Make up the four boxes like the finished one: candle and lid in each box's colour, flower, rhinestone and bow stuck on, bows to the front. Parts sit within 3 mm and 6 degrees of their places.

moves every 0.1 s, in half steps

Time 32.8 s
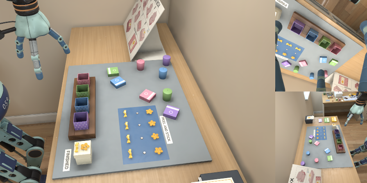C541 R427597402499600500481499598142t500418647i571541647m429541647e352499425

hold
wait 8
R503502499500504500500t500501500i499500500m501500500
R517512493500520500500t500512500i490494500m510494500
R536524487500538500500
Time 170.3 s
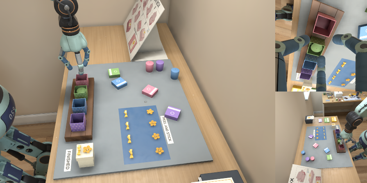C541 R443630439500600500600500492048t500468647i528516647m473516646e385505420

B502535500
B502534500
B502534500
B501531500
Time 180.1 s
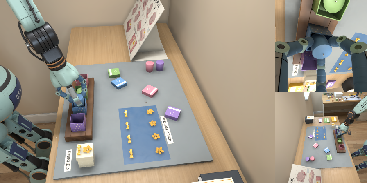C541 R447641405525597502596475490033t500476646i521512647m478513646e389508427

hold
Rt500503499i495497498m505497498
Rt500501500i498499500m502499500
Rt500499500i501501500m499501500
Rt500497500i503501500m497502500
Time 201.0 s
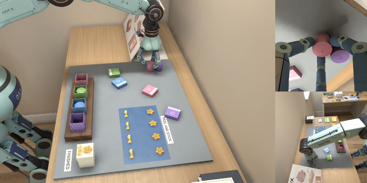C541 R515652477500600501599500510034t500477647i522513647m478513647e435562458

Rt500507497i492495497m508496497
hold
hold
R494488498t500506498m507495497
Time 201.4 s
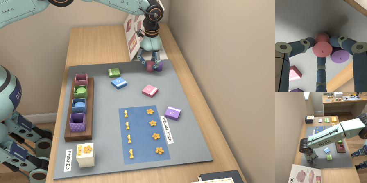C541 R515652477500600501599500510033t500478647i522513646m478513646e435562458

R484476492
R453464476
R418460461
R395456449
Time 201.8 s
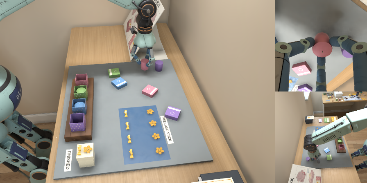C541 R505645472500600501599500510033t500478647i522513646m478513646e428546455

R384460443
R380462442
R378462441
R380460442
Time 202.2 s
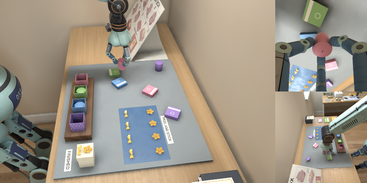C541 R479637460501600501599499510033t500478647i522513646m478513646e410523448

R382462442
R381466440
R385472441
R404490452
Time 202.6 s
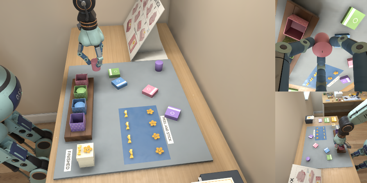C541 R457630449501600501600499510033t500478647i522513646m478513646e390508443

R428506464
R460516481
R484518492
R497514497
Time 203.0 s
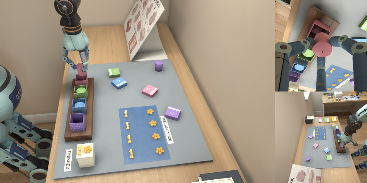C541 R443632443500600501600500510033t500478647i522513646m478513646e385506441

hold
R500500500
hold
hold
R496502499
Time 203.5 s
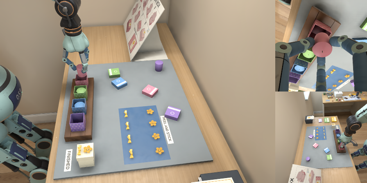C541 R443633443500600501600500510033t500478647i522513646m478513646e385506441

R492506498
R492508498501500498500
R492510498m508497497
R494516498
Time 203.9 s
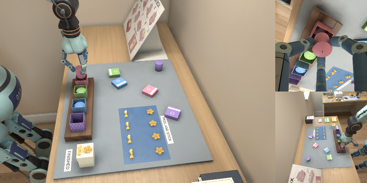C541 R442635442501600501600499510033t500478647i522513646m478513646e385506441

R498524499
R500526500
R499526502
R499520502
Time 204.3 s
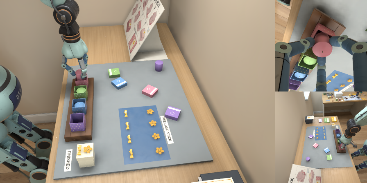C541 R441640442501600501600499510033t500478647i522513646m479513646e389508441

R500512500
hold
R500502500
hold
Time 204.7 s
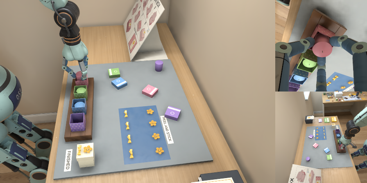C541 R441642442501600501600499510033t500478647i522513646m479513646e391509441

Ri492496497m507495498
Rt500505498i494497498m505496498
Rt500502499i498499499m502499499
Rt500499500i501500500m499501500
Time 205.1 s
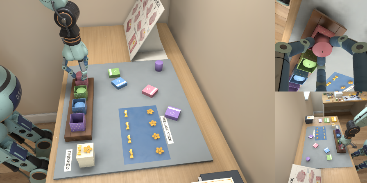C541 R441642442501600501600499510033t500478647i522514647m478513647e391509441

Rt500497500i503501500m498502500
Rt500495500i504502500m496503500
Rt500490500i507504500m493504500
Rt500492500i504502500m496502500
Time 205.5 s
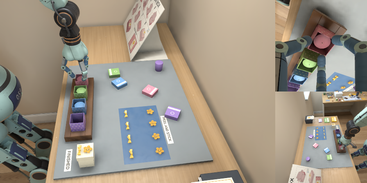C541 R441642442501600501600499510047t500470647i528516647m473517647e391509441

Rt500495500
Rm500499500
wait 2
R493492508506500506500
R487484519515500511500
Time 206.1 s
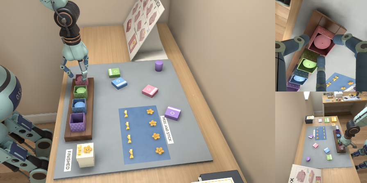C541 R441641443499600503600501510050t500467647i529517647m472516647e391508441

R486484523518500514500
R484492522518500514500
R486498525518500514500
R486504523517500514500
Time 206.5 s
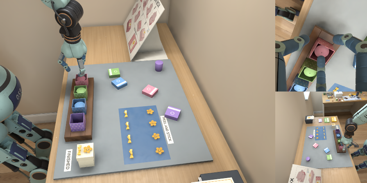C541 R437639449489598516599510511050t500467647i529517647m472516647e392509440

R491512514512500508500
R497518503
R498518499
R500514500
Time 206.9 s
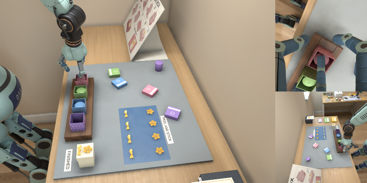C541 R436642451485597522599513511049t500467647i529517647m472516646e395511439

R501508498
R501504496
Rm496502502
R503502497m495503502
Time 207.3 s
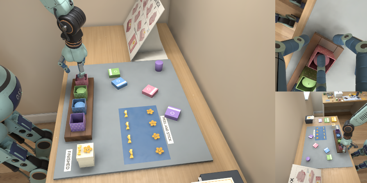C541 R436643450485597521599512511047t500467647i529517647m476514645e396511439

R503494499m494503502
R501486498m493504502
R500476500m494503501
R500470500m499500500
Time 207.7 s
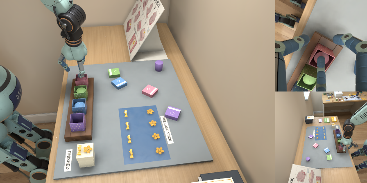C541 R436640450485597522599512511051t500467647i529517647m470518647e394510439

R500480500m502499500
Rm503499499
hold
R500500500
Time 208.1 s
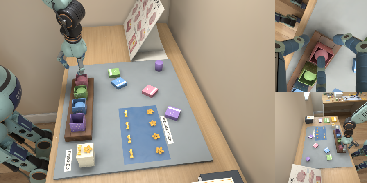C541 R436637450485597522599512511050t500467647i529517647m472517647e392509439

R500498500t500497500i502501500m498501500
R504492501m497501500
R511486504498498499500
R539486515496496499500
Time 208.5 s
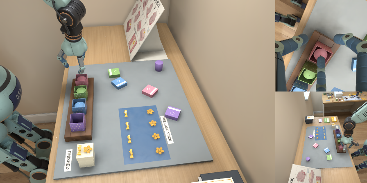C541 R437636450485597521599512512054t500465647i530518647m470517646e391509439

R570490525493494496500
R598500534492492493500
R619506541490490491500
R627510544491490489500
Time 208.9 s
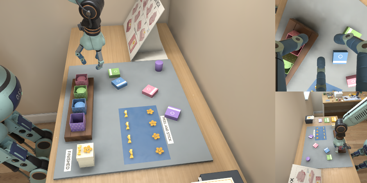C541 R457635457488598514598509517055t500464647i530518647m469518646e401515443

R627510544491490489500
R625510543491490489500
R625512543491490489500
R625512543492490487500
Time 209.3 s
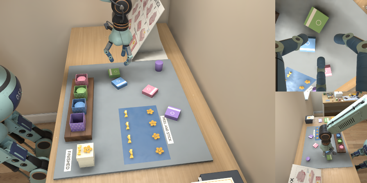C541 R482637465494600507597505523055t500464647i530518647m469518646e416529450

R627512544492490487500
R629510542492488487500
R624512541494490487500
R606518535493492489500
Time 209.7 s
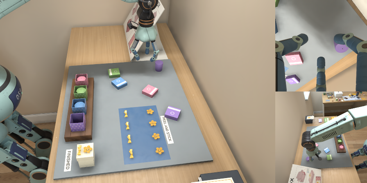C541 R509639474501600501595499531055t500464647i530518647m469518646e431551456

R586524528495492490500
R555522518496494492500
R525518508
R508510502
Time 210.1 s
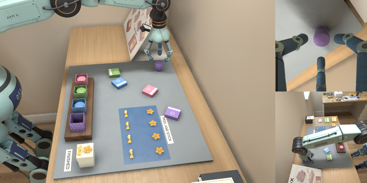C541 R525643479506600497593496535055t500464647i530518647m469518646e437573460

R502504501501500498500
hold
hold
R501510498501500498500
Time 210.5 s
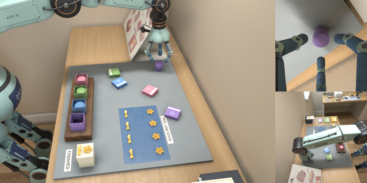C541 R525644479507600497593495535055t500464647i530518647m469518646e437573460

R501518498
R501526498
R500530500
R500528500
